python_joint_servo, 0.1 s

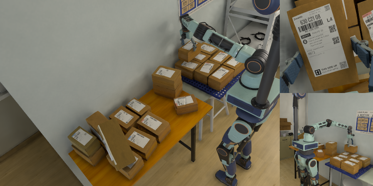R joints -6 74 -58 52 49 70 55, 675 -227 964, 0 -18 -98, -100 0 0, 106. Torso joints 452. Base. Camera -333 1048 2027, 60 -41 -68, -67 -72 -16
arm.servo_j([-0.107, 1.296, -1.007, 0.912, 0.849, 1.219, 0.961])
arm.gripper.move(0.106)
torso.move(0.452)
base.move(0.000, 0.000, 0.000)

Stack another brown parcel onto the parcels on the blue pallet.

arm.servo_j([-0.118, 1.297, -1.007, 0.935, 0.855, 1.198, 0.953])
arm.gripper.move(0.100)
